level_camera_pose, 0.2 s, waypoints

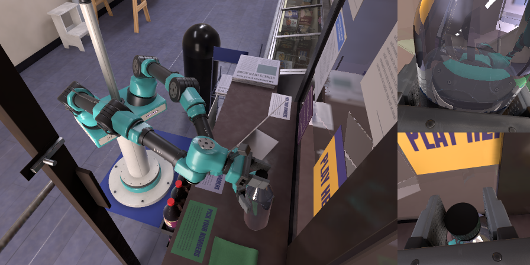R 192 599 375, 94 20 -27, -27 -3 -96, 44. L 203 741 361, 35 -9 -93, -93 7 -35, 79. Camera 1801, 1 74 67, 100 -1 0
R548650344594520473473497404044 L551685340535491407407507465079

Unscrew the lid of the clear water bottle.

R548649344589520459458499409044 L551685340535491407407506465070
